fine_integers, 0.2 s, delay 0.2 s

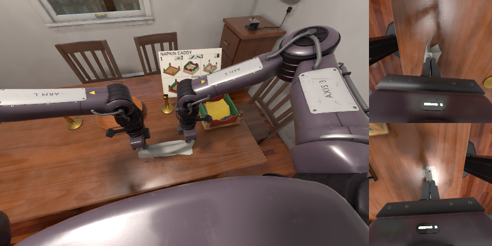R 384 -87 112, -12 0 -99, -99 0 12, 2. L 387 120 127, -12 0 -99, 99 -1 -12, 2. Base. Head -12 56. Camera 126 -14 665, 54 -12 -83, -21 -98 0
38423,-8750,11223,21519,-21625,-1322,196,38697,11953,12746,-21673,-21561,1244,208,0,0,0,-2078,9763

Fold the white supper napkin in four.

40630,-8750,9460,21203,-21298,-1970,0,41048,11986,10993,-21314,-21206,1939,343,-3,9,-3,-2086,9762
